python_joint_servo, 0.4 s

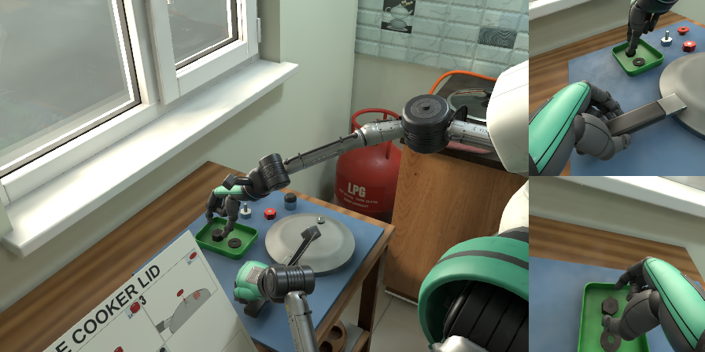R joints 98 5 -110 58 63 -42 90, 691 70 54, 10 35 -93, 98 -18 4, 28, tips 15 18 124, 15 77 125, 6 44 71, -10 40 62, -21 39 56. L joints 13 40 -17 128 30 -70 53, 477 145 45, 9 -40 -91, -99 -12 -4, 26, tips 15 -25 124, 21 -66 126, 4 -66 125, -12 -65 122, -28 -64 109. Torso joints 230. Base. Camera -2 690 819, 54 -62 -56, -76 -64 -3
right.servo_j([1.712, 0.089, -1.927, 1.006, 1.097, -0.729, 1.579])
right.gripper.move(0.028)
right.move_thumb(0.015, 0.018, 0.124)
right.move_index(0.015, 0.077, 0.125)
right.move_middle(0.006, 0.044, 0.071)
right.move_ring(-0.010, 0.040, 0.062)
right.move_little(-0.021, 0.039, 0.056)
left.servo_j([0.235, 0.692, -0.294, 2.239, 0.530, -1.228, 0.922])
left.gripper.move(0.026)
left.move_thumb(0.015, -0.025, 0.124)
left.move_index(0.021, -0.066, 0.126)
left.move_middle(0.004, -0.066, 0.125)
left.move_ring(-0.012, -0.065, 0.122)
left.move_little(-0.028, -0.064, 0.109)
torso.move(0.230)
base.move(0.000, 0.000, 0.000)

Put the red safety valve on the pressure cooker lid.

right.servo_j([1.765, 0.101, -1.934, 1.038, 1.147, -0.750, 1.565])
right.gripper.move(0.030)
right.move_thumb(0.015, 0.016, 0.125)
right.move_index(0.015, 0.078, 0.125)
right.move_middle(0.006, 0.043, 0.074)
right.move_ring(-0.010, 0.040, 0.065)
right.move_little(-0.021, 0.039, 0.059)
left.servo_j([0.236, 0.691, -0.295, 2.239, 0.529, -1.229, 0.923])
left.gripper.move(0.011)
left.move_thumb(0.016, -0.057, 0.112)
left.move_index(0.021, -0.050, 0.120)
left.move_middle(0.004, -0.058, 0.122)
left.move_ring(-0.012, -0.061, 0.120)
left.move_little(-0.028, -0.062, 0.108)
